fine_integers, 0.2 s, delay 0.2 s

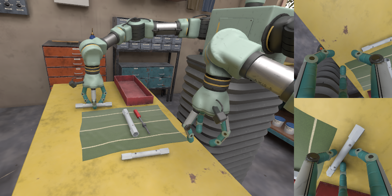R 620 -181 16, 0 0 -100, -9 -100 0, 37, tips 0 -26 147, 23 13 147, -23 14 147. L 357 234 96, 0 0 -100, 100 0 0, 50, tips 0 33 147, 28 -17 147, -28 -16 147. Base. Camera 654 512 373, -36 -83 -42, -93 36 8
61966,-18145,1620,-31382,1381,53,3723,0,-2627,14670,2287,1325,14705,-2331,1390,14675,35660,23432,9574,-22244,-22182,-31,4970,0,3289,14652,2823,-1673,14683,-2840,-1647,14684,0,0,0

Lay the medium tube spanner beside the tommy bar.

61920,-18136,1182,-31381,1372,55,950,0,-1254,14251,750,393,14052,-842,498,14128,35670,23444,9563,-22239,-22178,-42,4983,0,3285,14657,2810,-1694,14706,-2815,-1612,14707,1,-9,0
